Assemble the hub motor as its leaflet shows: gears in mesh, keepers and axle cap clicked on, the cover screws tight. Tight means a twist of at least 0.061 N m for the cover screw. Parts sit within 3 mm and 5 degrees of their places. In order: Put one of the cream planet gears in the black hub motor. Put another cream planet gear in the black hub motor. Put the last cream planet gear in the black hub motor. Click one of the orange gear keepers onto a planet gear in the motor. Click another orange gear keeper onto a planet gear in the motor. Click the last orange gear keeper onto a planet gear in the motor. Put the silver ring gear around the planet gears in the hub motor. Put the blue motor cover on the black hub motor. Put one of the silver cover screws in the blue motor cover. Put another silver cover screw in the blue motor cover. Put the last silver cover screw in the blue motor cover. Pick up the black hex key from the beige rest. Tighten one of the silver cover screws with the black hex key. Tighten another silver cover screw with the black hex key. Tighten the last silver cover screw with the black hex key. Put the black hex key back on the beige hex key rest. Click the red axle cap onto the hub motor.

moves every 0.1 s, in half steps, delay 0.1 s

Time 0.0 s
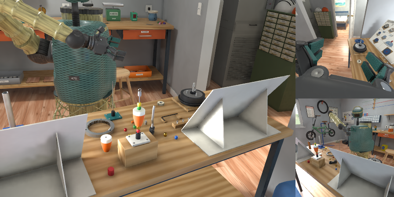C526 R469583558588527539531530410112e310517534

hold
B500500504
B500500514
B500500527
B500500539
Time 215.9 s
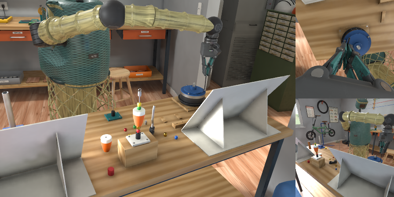C526 R579607558500600500400500508003e464537524

R508504497500602500500
R508504495500602500500
R506504498500576500500
R502504500500532500525
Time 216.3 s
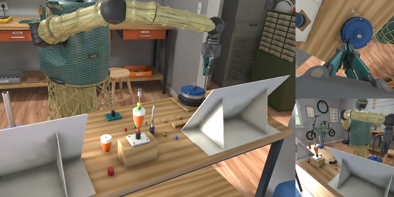C526 R581607557500600500428500569003e465533528

R500504500500506500500
hold
hold
hold
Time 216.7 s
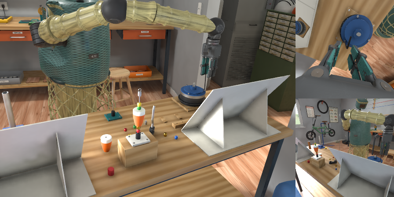C526 R581608557500600500439500579031e465532529

hold
hold
R493486493500456500536
R487472489500410500500
R491474489498398500500
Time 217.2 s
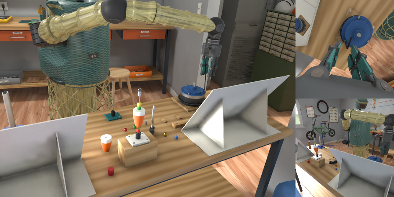C526 R580606557500600500429500570032e465532527

R498482496498398500500
R502492502500398502500
R500498500500400502500
R498500500500400500500
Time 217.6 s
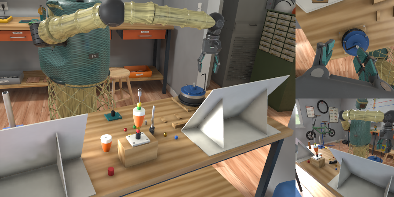C526 R579602555500600500400500498067e464535524

R498500502500400500500
R500500502500400500500
R502500500500400500500
R500502500500400500500
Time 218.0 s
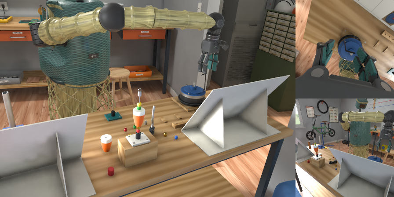C526 R579602555500600500429500429067e464540522

R500500500500400500500
R500500500500400500500
R500500500500400500500
R500500500500400500500
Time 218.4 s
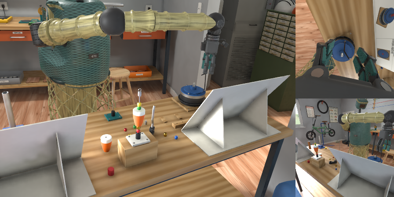C526 R579602555500600500499500400067e465544520

R500500502500400500500
R498500502500400500500
R498500500498400500500
R500498500500400498500
